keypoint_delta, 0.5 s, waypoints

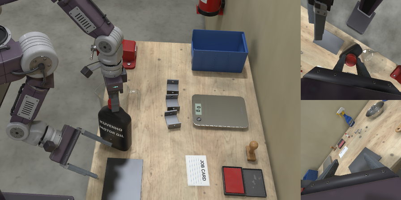R -130 979 658, 86 51 -8, -38 52 -77, 95. L -97 919 842, 0 100 0, -26 0 97, 38. Camera 1145, 2 73 68, 100 -3 0

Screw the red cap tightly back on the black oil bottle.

R500500501500500499500500499 L493509502494501531506501470
